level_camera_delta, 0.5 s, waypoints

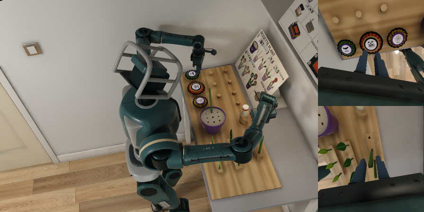R 353 1380 1012, -2 98 18, 99 0 13, 25. L 88 1408 1441, 0 100 0, -29 0 -96, 18. Base. Camera 1609, -8 76 64, 99 10 0

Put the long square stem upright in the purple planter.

R500500499500500500475 L500500500 B500500500
